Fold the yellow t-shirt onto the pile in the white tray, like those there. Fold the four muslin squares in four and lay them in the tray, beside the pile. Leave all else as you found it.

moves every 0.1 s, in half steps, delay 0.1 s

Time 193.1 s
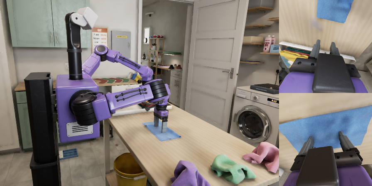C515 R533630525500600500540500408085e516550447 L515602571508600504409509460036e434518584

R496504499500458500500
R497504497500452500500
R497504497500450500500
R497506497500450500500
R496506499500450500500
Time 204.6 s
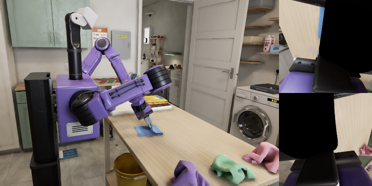C515 R517619509546587516585452519002e516533428 L512619535548587507415548481008e441506561

R455544491503498486500 L455544491503500486500e523530531
R463540491502498488500 L465536490500500487500e522534533
R473532493501500492500 L474530491499500489500
R480522495500500494500 L482522492501500492500
R488512498
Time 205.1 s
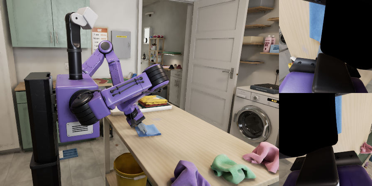C515 R509627507554582517580443519002e514534438 L503627533556583508419556482008e446512566

R494506500501500498500 L496504499
R498502499
hold
hold
R501498498498500506515 L499500502498500506508
R501496498497500514500 L499498502497500514514
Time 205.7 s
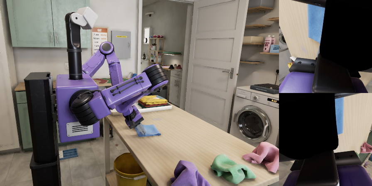C515 R508628507555582518580443519002e514534439 L503628533557582508420557482008e446512567

R500492500496500524500 L499496502493500525508
R500490500493500532512 L500492500493500533508
R502492501491500537500 L503490499491500537500e487460426
R504494499493500540511 L508490496490500535514e495486477
R504496501492500542500 L510492497490500537500
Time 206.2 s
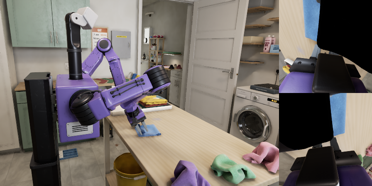C515 R508627507541590514588457520029e516535433 L502627533542591506411542480030e444506557

R503498503492500542500e516532465 L505498498489500538500
R503504503490498541500 L500504500488500542500
R500508500490500541500 L496510499488500542500
R497510497491500537500 L491512497488500540500
R489512496493500532500 L485512495490500535500
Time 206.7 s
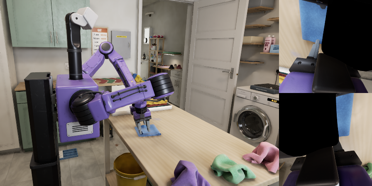C515 R509627507511599508597487522040e519542426 L504627533514599498404514478040e447516571

R475508493495500521500 L473508493494500523500
R461506491e503510499 L461504491
R451502489 L453502488
R447500488499500502500 L448500486
R447500488 L446500486
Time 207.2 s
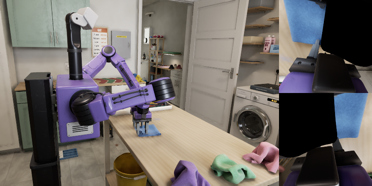C515 R502628506499600505597499522040e520544426 L497628531502600495403500477040e447517572

R449500489 L447500488
R454494486 L452494492
R458486486e498486495 L458486498
R470472483e496484486 L469472504
R482460483 L478460507
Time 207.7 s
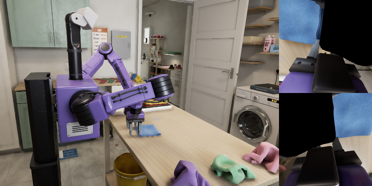C515 R493627503499600505597500523040e519541426 L488627530502600495403501477040e441512572

R492456487 L487456508
R498458489 L493458508
R499466491 L496468507
R501474492 L496474507
hold
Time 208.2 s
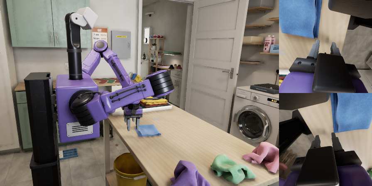C515 R491619501499600505597500522040e517536422 L485619531502600495403501477040e434510575

hold
hold
hold
R510488484500498500500 L507498498
R518476466500498500497 L514498496502500501500
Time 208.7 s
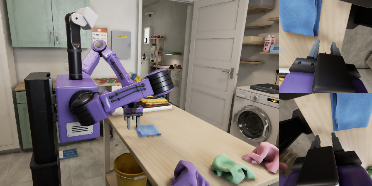C515 R492618500499600505597500523040e517536421 L485618532502600495403500477040e434510575

R532460439498496499500e493494422 L522498491
R542448419496494499500e486494398 L529498489504500501500e529506489
R550442405496492499500e478498385 L534500486504500501500
R552442397496492499500e468500377 L534500486504500501500
R552446393494492500500e462508377 L532500486504500501500
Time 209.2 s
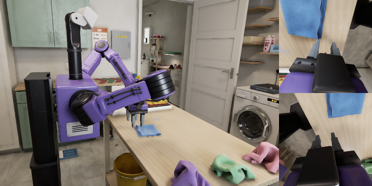C515 R499609487499600504597499526037e515535407 L490618530501600497403500477040e437510573

R553450389494492500497e456516381 L529500483504500501500
R553456387494492500500e451526384 L528498480504500501500
R553464383494492500500e446536386 L524500479504500501500
R552472380496492499500 L522500478
R550478380496494499500 L521502476
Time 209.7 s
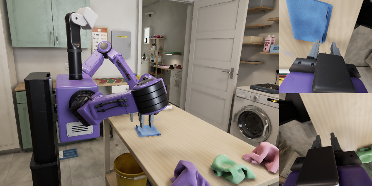C515 R510600464500600502595500531034e506538382 L496618527499600499403499477040e443512569

R550482380498494499500 L517504474
R550484378497494501497 L518506472
R550486378497494501500 L518508472
R551488376497494501500 L518508472
R549490375496494499500 L515510475
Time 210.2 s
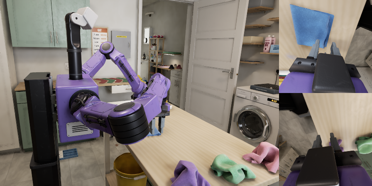C515 R520596441500600502594500535031e492551363 L500619521499600500403499477040e448512564

R549492375496494499500 L514512477
R547494376498494499500 L510514482
R547496376498494499500 L508518488
R545502374 L504522493
R545508376 L501526496
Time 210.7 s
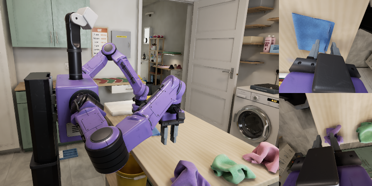C515 R530594414500600502592499539031e477567354 L502622517499600500403499477040e453515560

R539516386 L500528500
R532522401 L500530500
R523524421 L499530502
R516524442 L500526500
R508518465 L499518502
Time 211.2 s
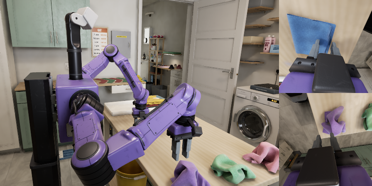C515 R536598396500600501592499540031e471574352 L502627517499600500403499477040e455516559

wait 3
L500500500
hold
hold
L500504500
R500498500 L500508500
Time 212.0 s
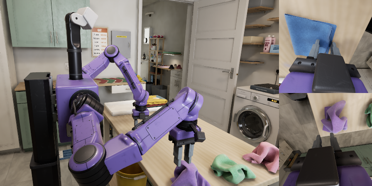C515 R537599393500600501592500540031e470576352 L502629517500600500403500477040e456517559

L500510500
L500510500
L500508500
L500508500
L500510500
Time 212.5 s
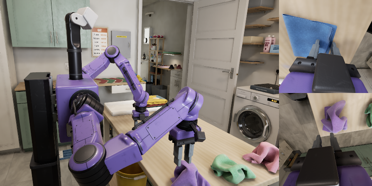C515 R537599393500600501592500540031e470576352 L502631517500600500403500477040e457518558

hold
L502508501
L504508501500500500496
L506506502
L508506503499500502494
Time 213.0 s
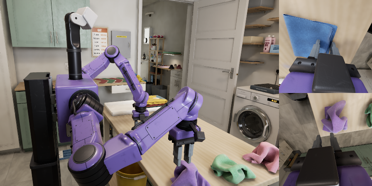C515 R537599393500600501592499540031e470576352 L503631517501600500403501477036e457518558

L508506503
L508506503499500502496
L508508503
L508506503500502500496
L508506503
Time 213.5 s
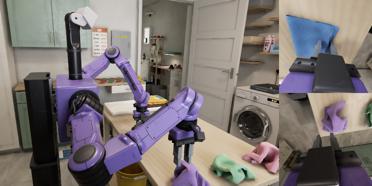C515 R537599393500600501592499540031e470576352 L504631517500600500403500477024e458519558

L508506503500500500495
L508508503
L509508503499500502495
L511506504
L511506504500500500493
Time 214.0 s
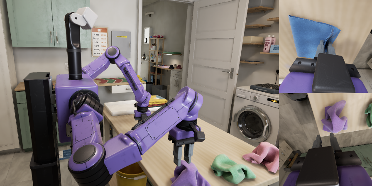C515 R536599392500600501592499540031e470576352 L505631518500600500403500477015e458519558

L509508503500500500493
hold
hold
L501506503
hold
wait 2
